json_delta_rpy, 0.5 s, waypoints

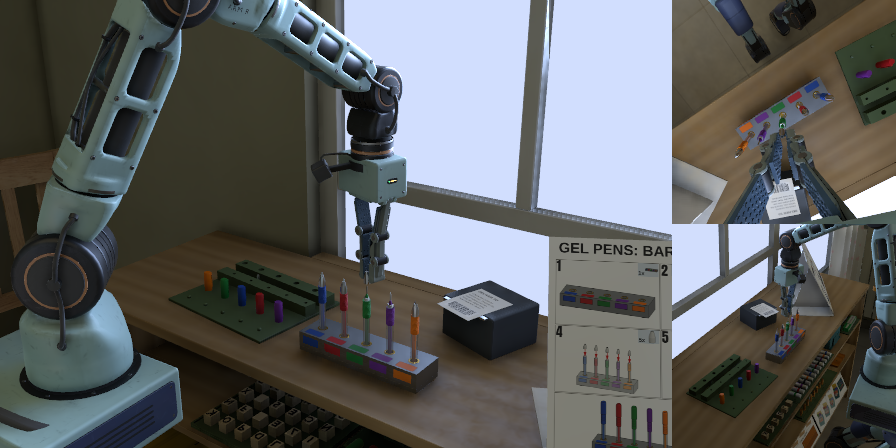R 442 -186 167, 0 0 -100, 36 93 0, 10. Camera -509 -759 644, 78 52 -34, 56 -83 -1

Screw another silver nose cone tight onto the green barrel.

{"arm": {"position": {"x": -1.4, "y": 0.4, "z": -26.6}, "rotation": {"roll": 0.0, "pitch": 0.1, "yaw": 0.0}, "grip": 0.00}}
